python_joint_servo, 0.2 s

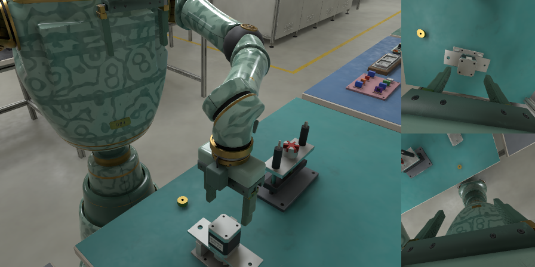R joints 127 9 -82 110 -93 111 -113, 284 22 391, 0 0 -100, 0 -100 0, 110. L joints 87 5 -81 53 114 -112 8, 584 46 164, 0 1 -100, 97 24 1, 74. Torso joints 355. Base. Camera 913 -229 608, -70 45 -55, 54 84 0
right.servo_j([2.213, 0.161, -1.429, 1.915, -1.628, 1.941, -1.973])
right.gripper.move(0.110)
left.servo_j([1.525, 0.081, -1.414, 0.933, 1.990, -1.955, 0.145])
left.gripper.move(0.074)
torso.move(0.355)
base.move(0.000, 0.000, 0.000)

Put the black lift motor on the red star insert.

right.servo_j([2.212, 0.161, -1.428, 1.916, -1.628, 1.940, -1.972])
left.servo_j([1.489, 0.078, -1.413, 0.924, 1.934, -1.902, 0.119])
